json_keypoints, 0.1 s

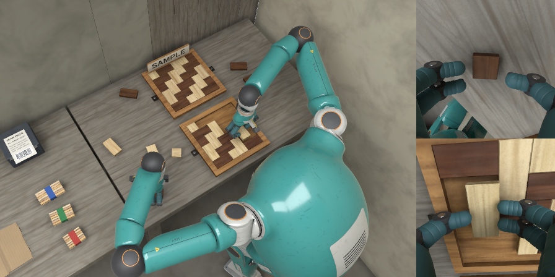R 339 -103 40, -1 0 -100, 22 98 0, 28, tips 0 -24 130, 12 21 131, -12 21 131. L 388 284 32, 0 0 -100, 69 -72 0, 43, tips 0 31 130, 12 -30 131, -12 -30 131. Base. Camera -52 590 1423, 29 -37 -88, -72 -69 5
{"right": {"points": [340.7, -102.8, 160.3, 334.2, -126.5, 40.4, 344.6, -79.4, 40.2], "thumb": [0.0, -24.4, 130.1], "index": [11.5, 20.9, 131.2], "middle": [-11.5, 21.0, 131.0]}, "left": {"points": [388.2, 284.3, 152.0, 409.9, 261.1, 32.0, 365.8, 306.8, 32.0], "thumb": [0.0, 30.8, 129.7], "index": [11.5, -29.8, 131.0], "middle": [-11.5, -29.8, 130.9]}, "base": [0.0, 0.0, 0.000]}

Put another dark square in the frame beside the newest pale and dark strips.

{"right": {"points": [338.4, -104.2, 156.3, 334.7, -119.9, 36.3, 341.9, -87.4, 36.4], "thumb": [0.0, -19.0, 127.6], "index": [11.5, 16.7, 129.4], "middle": [-11.5, 16.8, 129.2]}, "left": {"points": [388.1, 284.1, 152.2, 409.9, 261.0, 32.2, 365.8, 306.7, 32.2], "thumb": [0.0, 30.2, 129.7], "index": [11.5, -29.9, 130.9], "middle": [-11.5, -29.9, 130.8]}, "base": [0.0, 0.1, 0.000]}
